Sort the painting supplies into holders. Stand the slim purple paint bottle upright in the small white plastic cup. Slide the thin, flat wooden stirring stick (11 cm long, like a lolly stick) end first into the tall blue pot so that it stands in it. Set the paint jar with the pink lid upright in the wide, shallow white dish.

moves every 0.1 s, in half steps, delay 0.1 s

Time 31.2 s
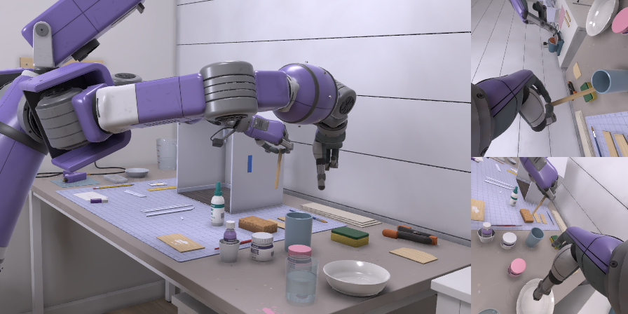C509 R557564556500600500515500599072t515488623i515606624m506544574r490540566e502512482 L542558617549559564417510555000t518466607i519445608m507456564r489458557e429519630

L566548482521524504500
L555546487513514501500t501495497
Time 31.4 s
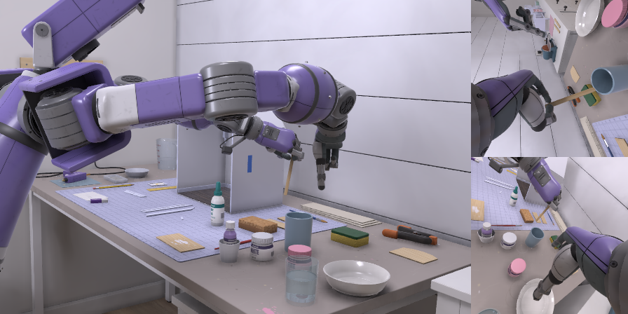C509 R557564556500600500515500599072t515488623i515606624m506544574r490540566e502512482 L550562615555554564423502564000t518466607i519445608m507456564r489458557e434521624

L539538491e526540453
L526530494e517542467
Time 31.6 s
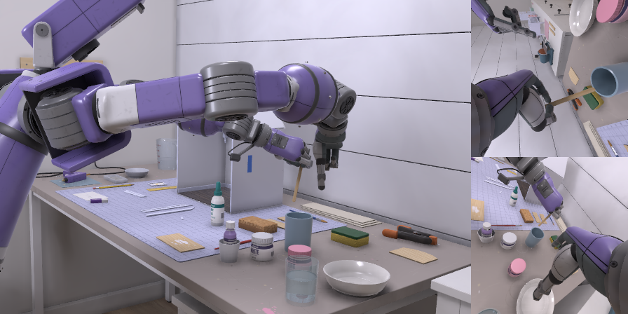C509 R557564556500600500515500599072t515488623i515606624m506544574r490540566e502512482 L555566613557551564426500567000t518465607i519445608m507456564r489458557e439524617

L514518497e510528481
hold
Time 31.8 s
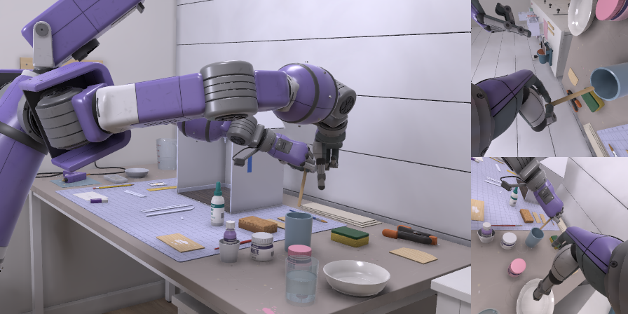C509 R557564556500600500515500599072t515488623i515606624m506544574r490540566e502512482 L558569613557551564426500567000t518465606i519445608m507456564r489458557e441528613

L500500500
hold
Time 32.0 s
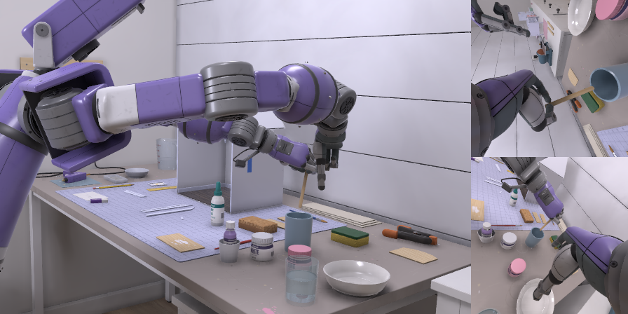C509 R557564556500600500515500599072t515488623i515606624m506544574r490540566e502512482 L558569613558551564426500567000t518465606i519445608m507456564r489458557e441529612

L500504500
L497516499
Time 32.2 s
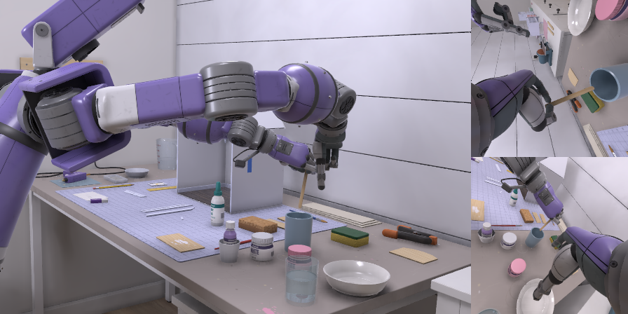C509 R557564556500600500515500599072t515488623i515606624m506544574r490540566e502512482 L558569613558551564426500567000t518465606i519445608m507456564r489458557e441529612

L497530497e496534501
L497550499e497554497
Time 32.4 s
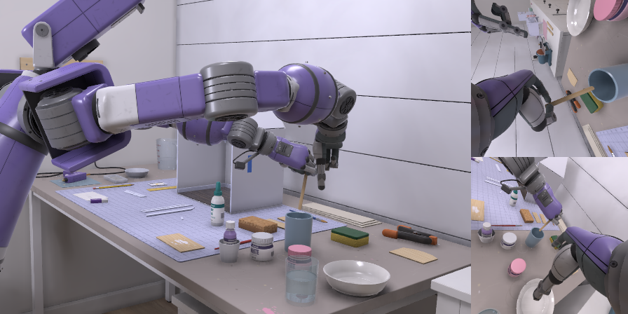C509 R557564556500600500515500599072t515488623i515606624m506544574r490540566e502512482 L557571612558551564426500567000t518465606i519445608m507456564r489458557e441530612

L499564503e497556488
L501566504e501548480
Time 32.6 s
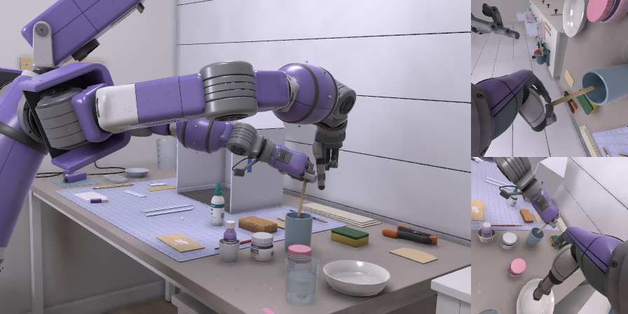C509 R557564556500600500515500599072t515488623i515606624m506544574r490540566e502512482 L557577613557552564426500567000t518465606i519445608m507456564r489458557e441536612

L503562503
L503560501
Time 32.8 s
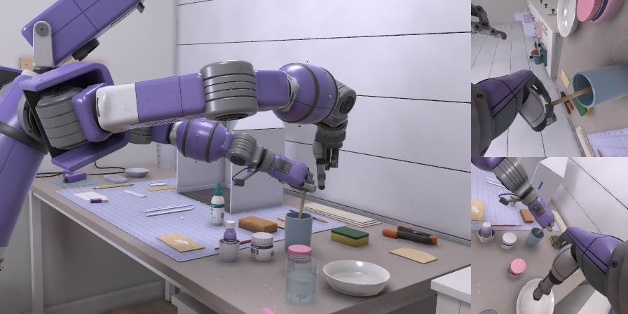C509 R557564556500600500515500599072t515488623i515606624m506544574r490540566e502512482 L557584613557551564426500567000t518465606i519445608m507456564r489458557e441541610

L501550502
L501540502
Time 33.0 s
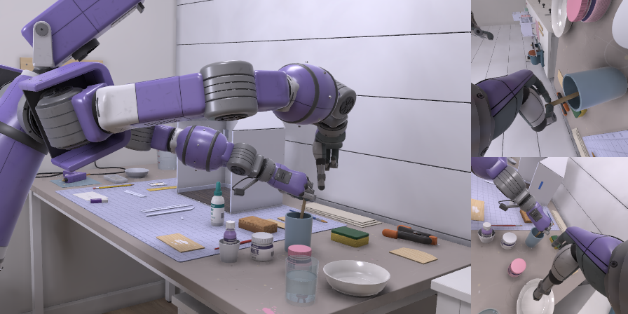C509 R557564556500600500515500599072t515488623i515606624m506544574r490540566e502512482 L558590613557551564426500567000t518465606i519445608m507456564r489458557e441544607

L501534502
L503526501
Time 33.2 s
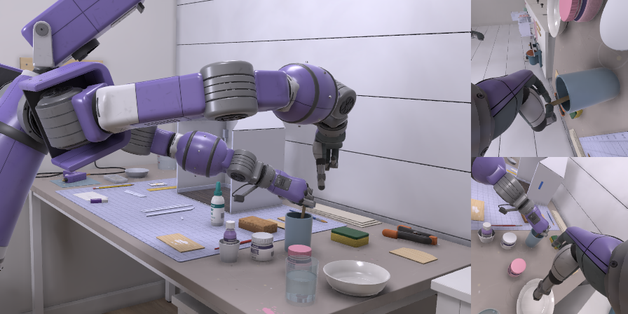C509 R557564556500600500515500599072t515488623i515606624m506544574r490540566e502512482 L558594613558551564426500567000t518465606i519445608m507456564r489458557e442547605

L503520501t500497499i500503499
L500510500t500499500i500501500
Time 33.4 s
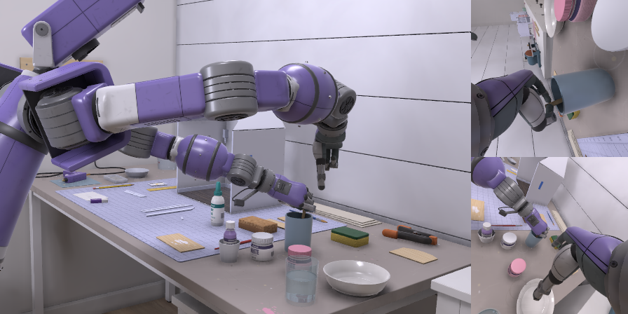C509 R557564556500600500515500599072t515488623i515606624m506544574r490540566e502512482 L558596614558551564426500567000t518465606i519445608m507456564r489458557e442548602

Lt500501500i500499500
Lt500502500i500498500
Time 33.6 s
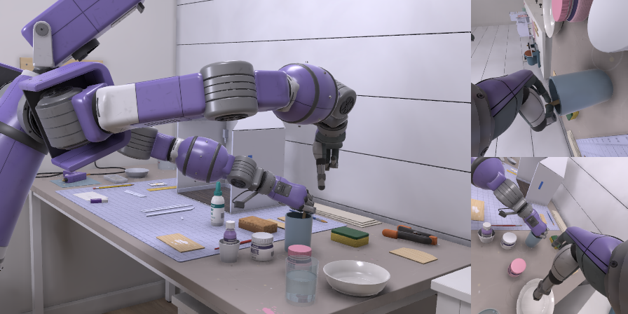C509 R557564556500600500515500599072t515488623i515606624m506544574r490540566e502512482 L558597613558551564426500567000t518465607i519445609m507456564r489458557e442549601

Lt500503500i500497500
Lt500506500i499492500m500501504r500501504
